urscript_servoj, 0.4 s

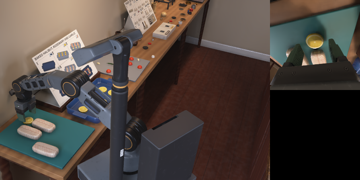R joints -23 54 62 0 64 -3, 606 227 935, 0 0 -100, 42 -91 0, 68. Torso joints 517. Base. Camera -683 676 1993, 61 -56 -56, -64 -76 6
servoj([-0.3934, 0.9370, 1.0877, 0.0028, 1.1173, -0.0462])
rq_move(71)
set_torso([0.517])
set_base([0.000, 0.000, 0.0000])

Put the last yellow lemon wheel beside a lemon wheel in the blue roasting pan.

servoj([-0.3944, 0.9761, 1.1048, 0.0028, 1.0622, -0.0454])
set_base([0.000, 0.000, 0.0004])
